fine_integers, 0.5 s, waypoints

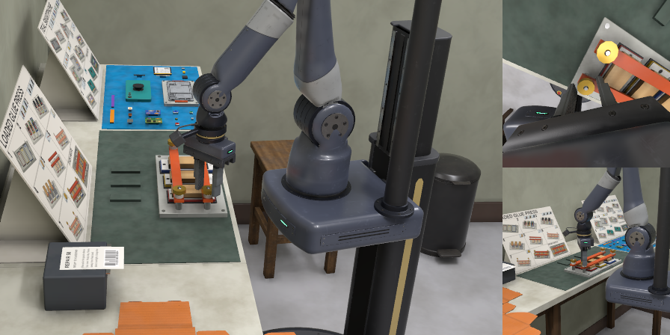R 327 -8 66, 0 0 -100, 52 -86 0, 38. Base. Camera 871 1489 900, -36 -82 -44, -93 36 7
32651,-818,6588,-30262,-8395,70,3789,0,0,0

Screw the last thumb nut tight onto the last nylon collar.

32671,92,13665,-30267,-8405,72,3789,-5,9,1
